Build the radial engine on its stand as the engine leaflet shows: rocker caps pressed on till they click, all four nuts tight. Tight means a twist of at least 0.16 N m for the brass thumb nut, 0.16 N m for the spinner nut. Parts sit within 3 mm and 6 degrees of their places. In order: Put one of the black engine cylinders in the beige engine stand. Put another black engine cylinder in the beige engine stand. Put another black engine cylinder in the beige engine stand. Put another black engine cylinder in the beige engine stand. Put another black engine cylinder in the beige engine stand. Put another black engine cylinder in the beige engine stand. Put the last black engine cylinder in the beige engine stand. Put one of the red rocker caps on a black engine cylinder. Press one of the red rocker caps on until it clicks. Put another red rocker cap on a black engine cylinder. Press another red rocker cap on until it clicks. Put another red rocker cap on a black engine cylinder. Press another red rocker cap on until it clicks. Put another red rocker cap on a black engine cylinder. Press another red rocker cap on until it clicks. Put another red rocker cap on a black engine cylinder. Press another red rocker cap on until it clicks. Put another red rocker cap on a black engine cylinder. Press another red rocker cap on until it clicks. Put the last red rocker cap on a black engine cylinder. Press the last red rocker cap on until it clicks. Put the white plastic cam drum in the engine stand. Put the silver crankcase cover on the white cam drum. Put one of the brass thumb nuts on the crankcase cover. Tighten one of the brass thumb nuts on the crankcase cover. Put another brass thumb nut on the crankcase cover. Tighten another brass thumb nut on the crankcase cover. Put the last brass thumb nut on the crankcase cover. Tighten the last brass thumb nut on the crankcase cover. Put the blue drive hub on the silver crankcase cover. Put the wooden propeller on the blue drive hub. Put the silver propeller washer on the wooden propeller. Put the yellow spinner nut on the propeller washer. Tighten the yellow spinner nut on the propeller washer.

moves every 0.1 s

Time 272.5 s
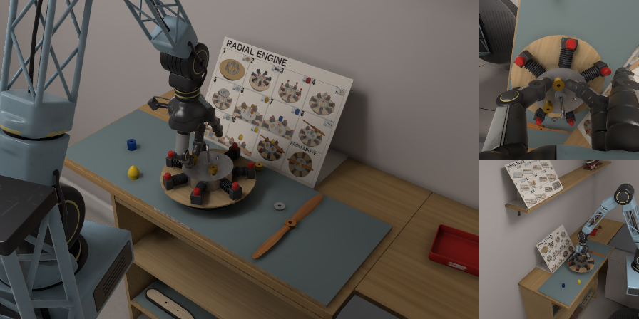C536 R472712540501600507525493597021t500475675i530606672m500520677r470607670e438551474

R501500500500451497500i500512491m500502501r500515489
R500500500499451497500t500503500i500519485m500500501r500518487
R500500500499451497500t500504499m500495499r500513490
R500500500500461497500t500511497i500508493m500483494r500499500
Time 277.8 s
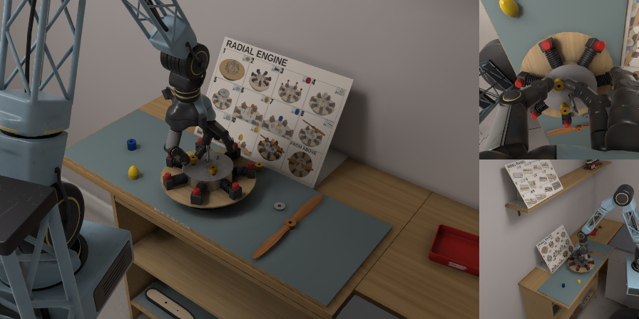C536 R472712540501600507579495560016t500479675i530598675m500518678r470597675e433551476

R501500498499498500500
R501500499499498500500
R501500500500495500500t500499500m500500499
R500500500500480499500t500497500m500503500
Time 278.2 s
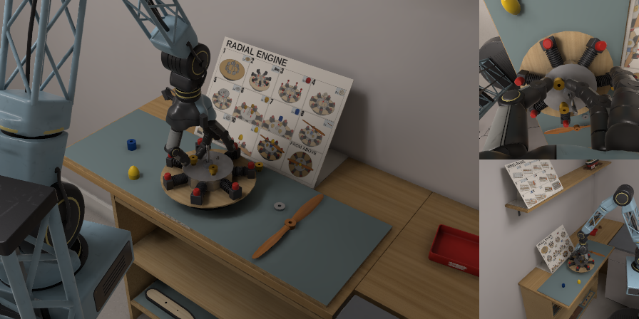C536 R472712540501600507577495564019t500477675i530598675m500520678r470598676e434551476

R500500499500463497500t500496500m500503500
R500500500499454497500
R500500500499452497500t500499500i500511494m500502500r500511493
R501500500499452497500i500516490r500518488
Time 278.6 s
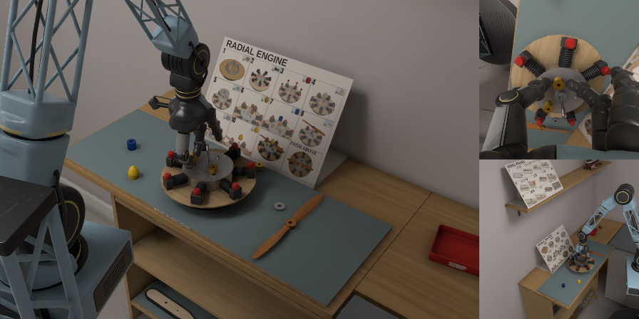C536 R472712540501600507526493596026t500474676i530600674m500523678r470600674e438551474

R500500499500452497500i500524482m500499500r500525482
R500500500500452497500t500504500i500518486m500495500r500518487
R500500500499453497500
R500500500499466497500t500504500m500495500
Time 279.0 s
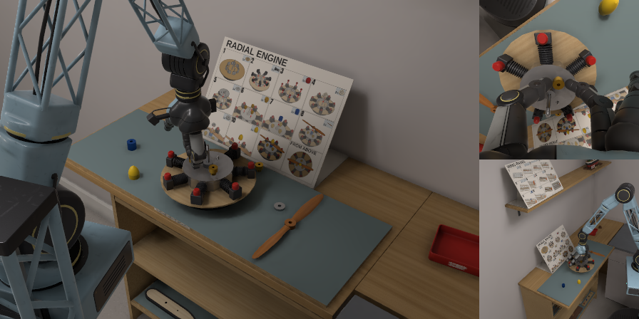C536 R472712539501600507457494590021t500476676i530624658m500520678r470625657e443551471

R500500500500485499500t500501500m500498499
Rt500509497i500496503m500485494r500497502
Rt500518493i500493506m500473487r500494505
Rt500523490i500492506m500467483r500493506
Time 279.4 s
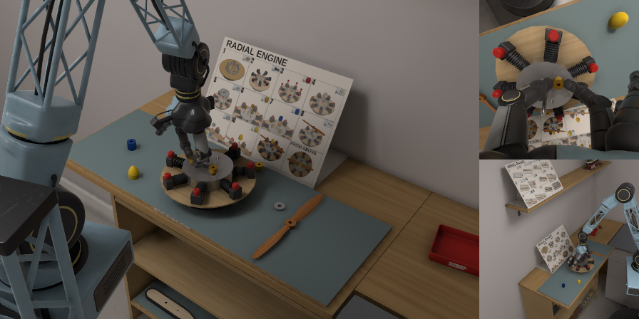C536 R472712539501600507445495583016t500478675i530621660m500517677r470622660e444551470

Ri500492506r500492506
R500499500500501500500t500522490i500492506m500467483r500492506
R500499500500514501500i500492505r500492506
R500499500501533502500i500492505r500492505
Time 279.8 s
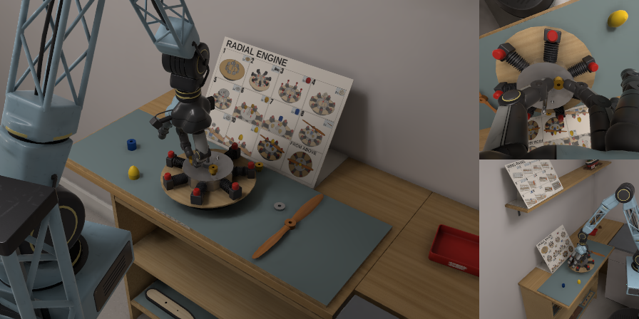C536 R472712539501600507451495587015t500479675i530611667m500517677r470613667e444551471

R500499500501546503500i500492505r500492505
R500499500501549503500i500492505r500492505
R498499500500539503500i500492504r500492505
R497499500500519501500i500491504
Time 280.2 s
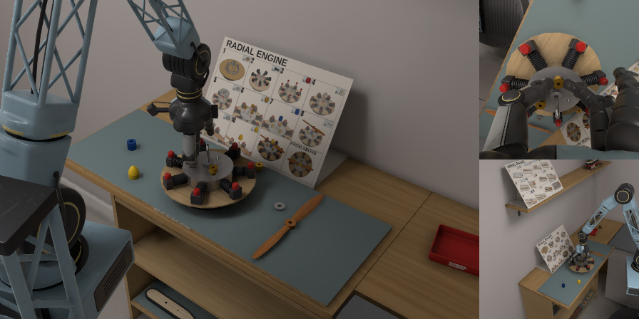C536 R473712539501600507513493599015t500479675i530602673m500517677r470603673e439551473

R499500500500505500500
hold
hold
R499499500t500511496m500483493
Rt500500501i500501500m500499500
